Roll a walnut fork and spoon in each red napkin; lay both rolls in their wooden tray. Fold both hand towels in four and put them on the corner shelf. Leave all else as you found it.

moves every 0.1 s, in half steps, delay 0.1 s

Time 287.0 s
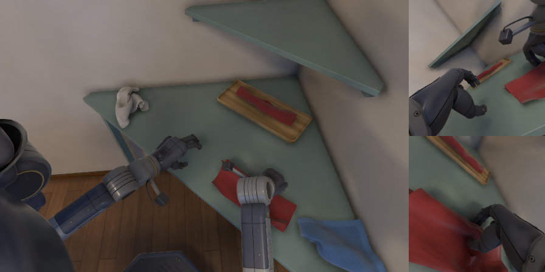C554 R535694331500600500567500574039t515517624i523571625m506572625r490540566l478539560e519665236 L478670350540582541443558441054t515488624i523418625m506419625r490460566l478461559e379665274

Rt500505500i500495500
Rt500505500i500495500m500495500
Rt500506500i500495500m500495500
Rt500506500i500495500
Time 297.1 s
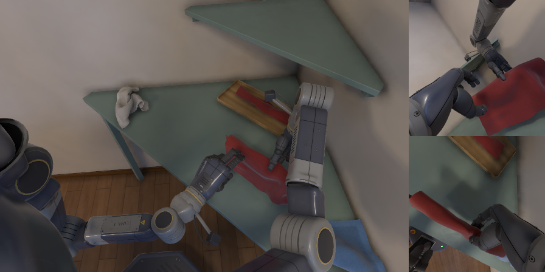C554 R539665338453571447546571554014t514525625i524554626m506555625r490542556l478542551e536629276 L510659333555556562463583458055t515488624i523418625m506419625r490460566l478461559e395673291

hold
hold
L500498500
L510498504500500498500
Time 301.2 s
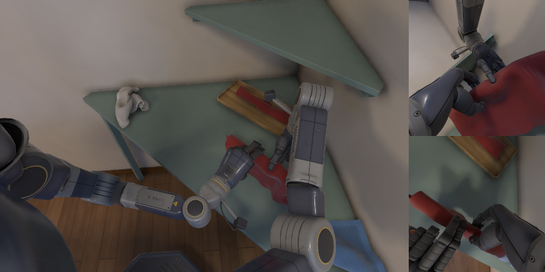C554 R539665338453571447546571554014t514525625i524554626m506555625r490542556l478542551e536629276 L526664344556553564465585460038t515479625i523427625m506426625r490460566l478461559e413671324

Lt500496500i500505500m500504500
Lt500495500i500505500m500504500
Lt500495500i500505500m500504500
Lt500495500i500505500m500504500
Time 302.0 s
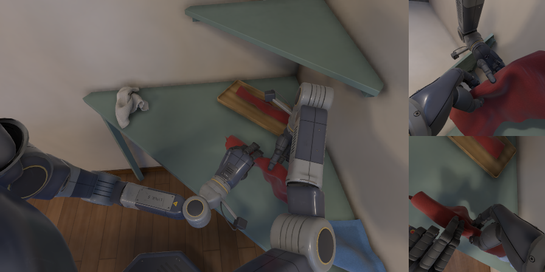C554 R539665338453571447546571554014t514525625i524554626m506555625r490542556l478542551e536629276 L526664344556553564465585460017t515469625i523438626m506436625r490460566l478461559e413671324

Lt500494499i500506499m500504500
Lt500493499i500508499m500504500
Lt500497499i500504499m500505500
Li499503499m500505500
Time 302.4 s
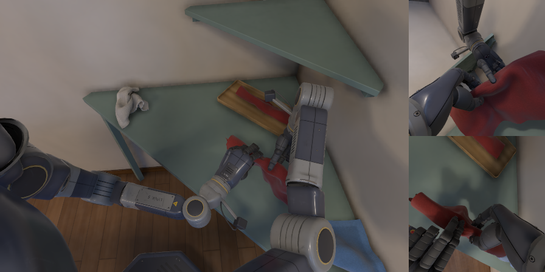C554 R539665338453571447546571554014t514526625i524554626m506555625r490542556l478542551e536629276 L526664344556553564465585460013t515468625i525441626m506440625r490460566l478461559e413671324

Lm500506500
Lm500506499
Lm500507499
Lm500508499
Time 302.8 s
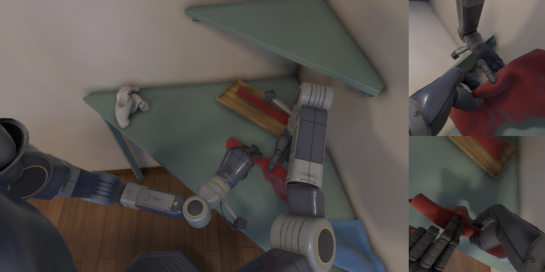C554 R539665338453571447546571554014t514526625i524554626m506555625r490542556l478542551e536629276 L526664344556553564465585460013t515470625i524442626m506443627r490460566l478461559e413671324

Lt501492498i500503499m499504498
Lt501486496i499506498m499506496r500500498l500499499
Lt502480494i499508497m499509494r500500497l501500497
Lt502480494i498509497l501499497
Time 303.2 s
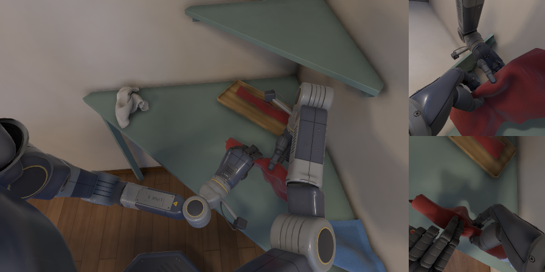C554 R539665338453571447546571553014t514526625i524554626m506555625r490542556l478542551e536629276 L526664344556553564465585460011t515470625i524443626m506445627r490460566l478461559e413671324

Lr500500497
Lr500500497l501499498
Ll500500498
Lr500500497l500500498
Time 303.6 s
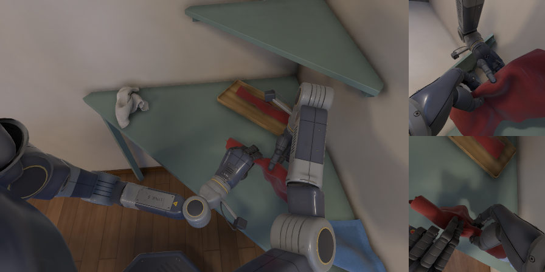C554 R539665338453571447546571554014t514526625i524554626m506555625r490542556l478542551e536629276 L526664344556553564465585460010t515469625i524443626m507445626r490460562l479460556e413671324

Ll500500498
Lr500499497l500499498
Ll500499498
Lr500499498l500499498
Lr500499498
Ll500499499
Lr499499499
Lr499499499
hold
Lr500499499
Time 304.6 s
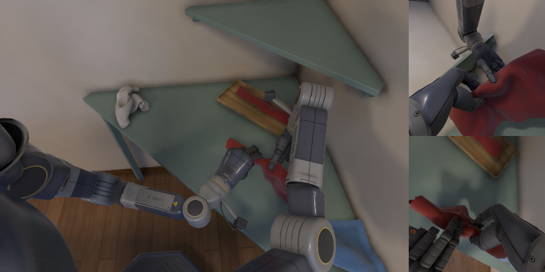C554 R539665338453571447546571554014t514526625i524554626m506555625r490542556l478542551e536629276 L526664344556553564465585460010t515469625i524443626m507445626r490457556l478458551e413671324

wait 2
Rt503524493i497488495m499491495r500501500
Rt502513496i499500499m500501498r500500502l501499503
Rt502498499i502517501m500513500r500498507
Rt502491500i501518500m500517500r500498505l501498507
Rt502487501i501519499m500516500l500499504
Rt500490500i499511498m500512500r500500502
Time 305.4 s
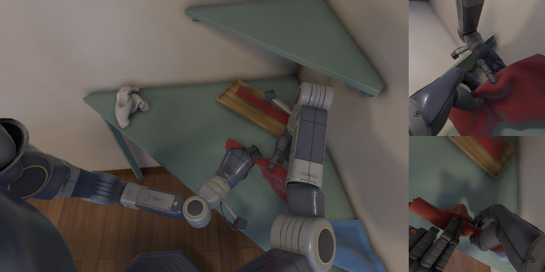C554 R539665338453571447546571554026t515525624i525566627m506566625r490541561l479540555e536629276 L526664344556553564465585460010t515469625i524444626m507445626r490457556l478458551e413671324

Rt500496500m500506500r500500502l500500502
Rl501499502
Rt500501500i499500500r500500502l500500502
Rt500501500r500500502l501500501
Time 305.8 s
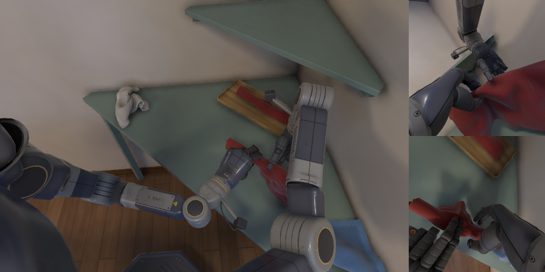C554 R539665338453571447546571554046t515516624i524577625m506577625r490541564l478539558e536629276 L526664344556553564465585460010t515469625i524444626m507445626r490457556l478458551e413671324

Rr500500502
hold
hold
hold
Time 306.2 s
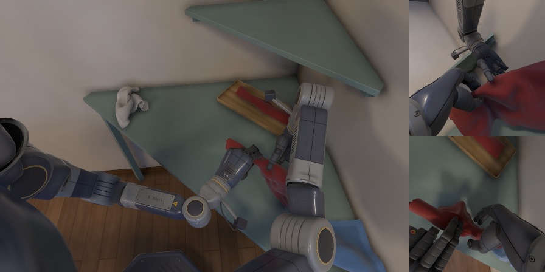C554 R539665338453571447546571554045t515517624i523577625m506577625r490540565l479539559e536629276 L526664344556553564465585460010t515469625i524444626m507445626r490457556l478458551e413671324

hold
hold
R500498500500500498500
R503494507503500496500
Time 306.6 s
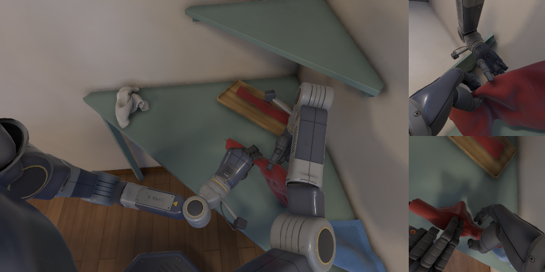C554 R539665338453571447546571554045t515517624i523577625m506577625r490540566l479539559e536629276 L526664344556553564465585460010t515469625i524444626m507445626r490457556l478458551e413671324

R508490511505500493500
R508490511507500493500
R509488509507500493500
R509486509509500493500
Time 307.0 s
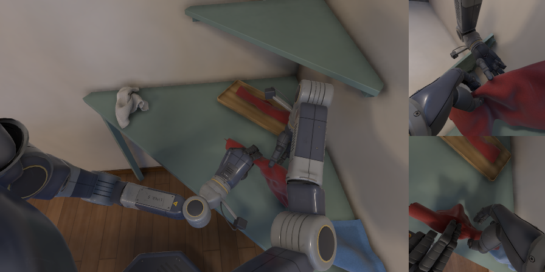C554 R540664340456574449549568555045t515517624i523577625m506577625r490540566l479539559e536627277 L526664344556553564465585460010t515469625i524444626m507445626r490457556l478458551e413671324

R507486507509500493500
R503486505507500493500
R502484502507500491500
R504482501510500489500
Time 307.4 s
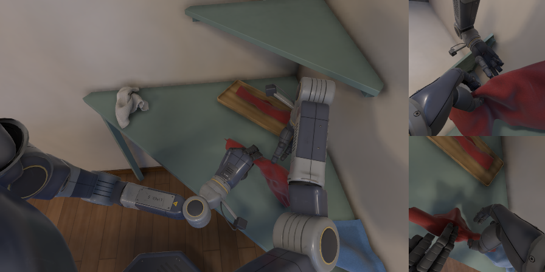C554 R543661342460579454552561560045t515517624i523577625m506577625r490540566l479539559e537627276 L526664344556553564465585460010t515469625i524444626m507445626r490457556l478458551e413671324

R504482499512500490500
R505480495512500490500
R507478493512500490500
R509476491512500490500e515500480
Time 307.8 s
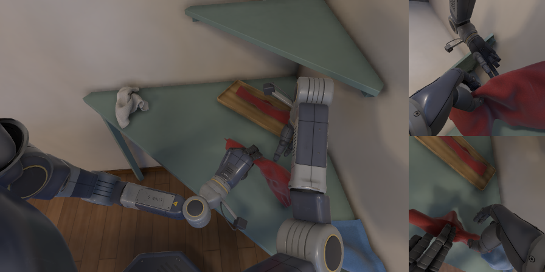C554 R544657343466586461557551564045t515517624i523577625m506577625r490540566l479539559e538629273 L526664344556553564465585460010t515469625i524444626m507445626r490457556l478458551e413671324

R508476489512500490500
R510474487512500490500
R508476489509500491500
R503486494
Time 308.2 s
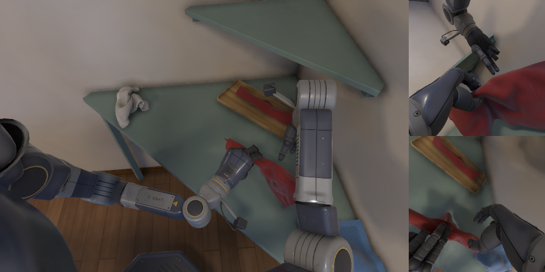C554 R547653341474591469560540569045t515517624i523577625m506577625r490540566l479539559e541629268 L526664344556553564465585460010t515469625i524444626m507445626r490457556l478458551e413671324

hold
R498498500500500500500
hold
hold
hold
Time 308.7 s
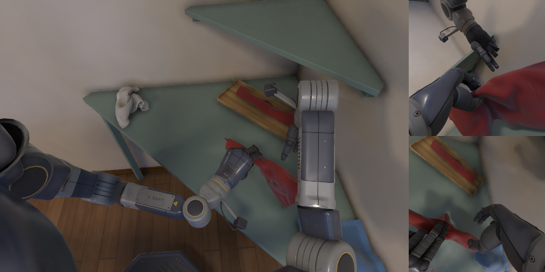C554 R548651340475593471561538569045t515517624i523577625m506577625r490540566l479539559e542630267 L526664344556553564465585460010t515469625i524444626m507445626r490457556l478458551e413671324

hold
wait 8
R506494477505496497500 L495496503498500502500
R515490454509494493500 L493496507493500503500
R521488445511494492500 L491496509493500505500
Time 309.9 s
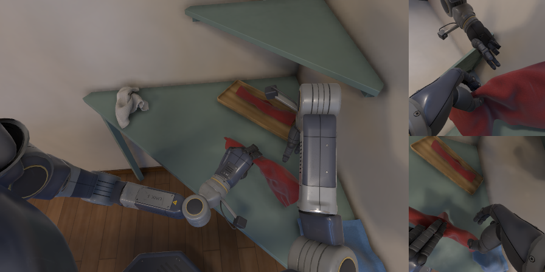C554 R549650337477594473561535571045t515517624i523577625m506577625r490540566l479539559e543630266 L526664345555555563464584459010t514469625i524444626m507445626r490457556l478458551e413671324

R518488448511492492500 L490496511493500505500
R516488452509492493500 L490496515493500505500
R513490454509492493500 L489496517493500507500
R511492453509492491500 L489496519493498507500
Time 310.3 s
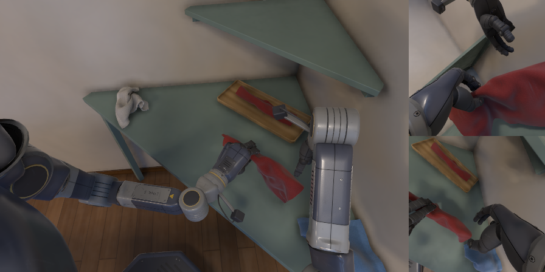C554 R553648326484597480558526577045t515517624i523577625m506577625r490540566l479539559e545636254 L524664347553560560461580455010t514469625i524444626m507445626r490457556l478458551e411671323

R507494455509492491500e502518452 L487496518493500505500
R503494458509494493500 L487496518491500507500
R500496462511494494500 L487498520488500510500
R497498465509494493500 L486496524488500510500
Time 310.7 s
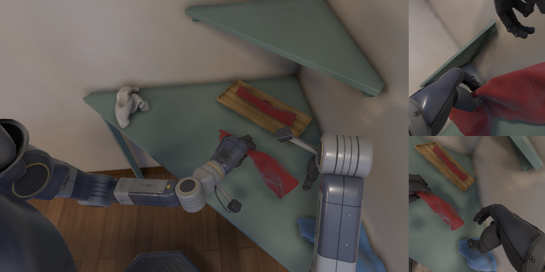C554 R555647317491599487555516582045t515517624i523577625m506577625r490540566l479539559e545641244 L522663351549567556456574449010t514469625i524444626m507445626r490457556l478458551e410672323

R495498465507496495500 L483496528488500510500
R493498467507498497500 L483496528488500510500
R493500467507498497500 L483496530488500510500
R491500466507496495500 L481498533488500510500
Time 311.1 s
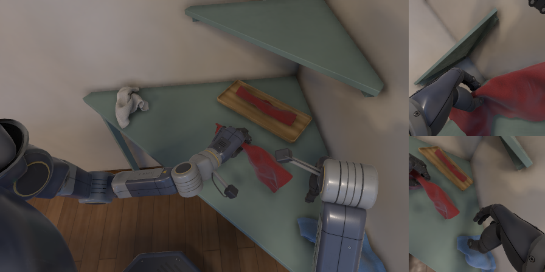C554 R555647311495600492554509584045t515517624i523577625m506577625r490540566l479539559e542646236 L519663356544575550451567444010t514469625i524444626m507445626r490457556l478458551e409671324

R491500466507496495500 L480496535488500510500
R489500466507498495500 L480496537488500510500e500490528
R489500466507498497500 L480496539488500510500e499488530
R487502468507498497500 L477498543488500510500e498488528
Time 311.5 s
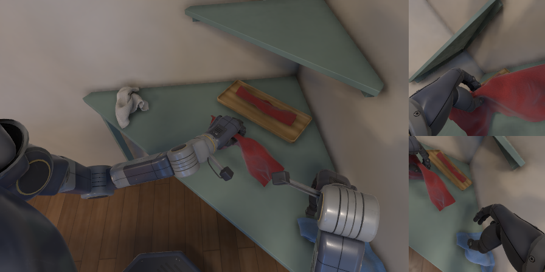C554 R554647304498600498552502585045t515517624i523577625m506577625r490540566l479539559e537651229 L515663364538582543446557438010t514469625i524444626m507445626r490457556l478458551e409670328

R487504470507498495500 L477498543488500510500
R485504469507496495500 L477498545488498510500
R483504469507496495500 L476498547488498510500
R480506471507498495500 L474498549488500510500
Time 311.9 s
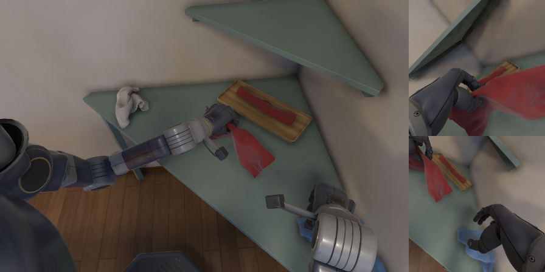C554 R551648297502600504550496587045t515517624i523577625m506577625r490540566l479539559e531657223 L510663373531588535442547433010t514469625i524444626m507445626r490457556l478458551e409667334

R480506475507498497500 L476496547491500509500
R486502486 L485496530493500505500
R495500495 L493498509
hold
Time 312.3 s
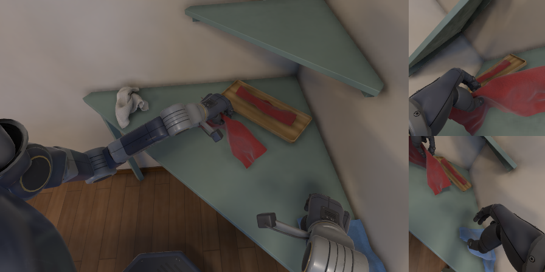C554 R548649292504600508548491587045t515517624i523577625m506577625r490540566l479539559e523662220 L506663382525593528440538430010t514469625i524444626m507445626r490457556l478458551e408664340

hold
hold
hold
hold
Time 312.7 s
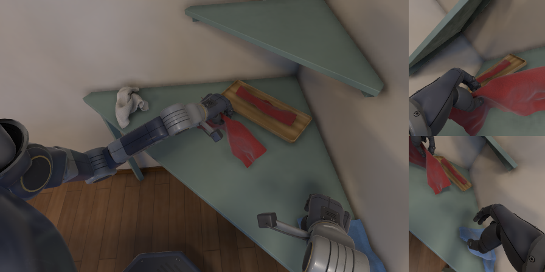C554 R548650292504600508548491587045t515517624i523577625m506577625r490540566l479539559e523662220 L506663382525593528440538430010t514469625i524444626m507445626r490457556l478458551e408664340

hold
hold
hold
hold
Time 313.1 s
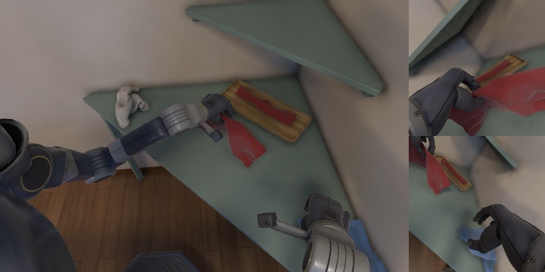C554 R548650292504600508548491587045t515517624i523577625m506577625r490540566l479539559e523662220 L506663382525593528440538430010t514469625i524444626m507445626r490457556l478458551e408664340

hold
hold
hold
hold
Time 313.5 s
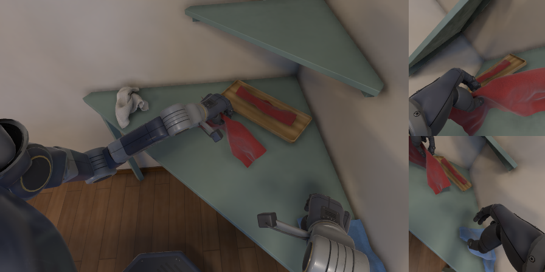C554 R548649292504600508548491587045t515517624i523577625m506577625r490540566l479539559e523662220 L506663382525593528440538430010t514469625i524444626m507445626r490457556l478458551e408664340

L505498509498500498500
L509496520497500493500
L511494522497500491500
L511494522497500491500e500490514
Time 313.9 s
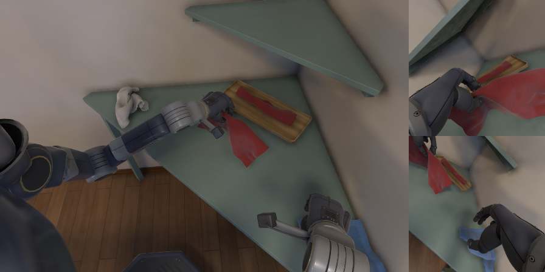C554 R548649292504600508548491587045t515517624i523577625m506577625r490540566l479539559e523662220 L507663384527592527440538429010t515469625i524444626m507445626r490457556l478458551e409664341

L511496522495500491500
L511496522495500491500
L511494522497500491500
L511494522497502491500
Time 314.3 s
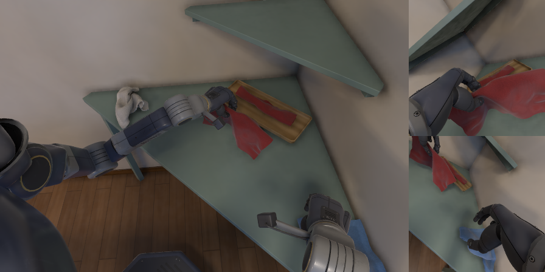C554 R548649292504600508548491587045t515517624i523577625m506577625r490540566l479539559e523662220 L511662390534591524443540428010t514469625i524444626m507445626r490457556l478458551e409662343

L511496522497500491500
L509496522497500491500
L511496520497500491500
L511496522497500491500
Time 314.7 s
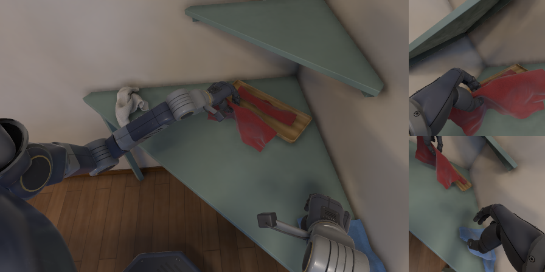C554 R548649292504600508548491587045t515517624i523577625m506577625r490540566l479539559e523662220 L513662395539589522445542428010t514469625i524444626m507445626r490457556l478458551e410661345

L511496520495500491500
L509494520497500491500
L506496513499500494500
hold
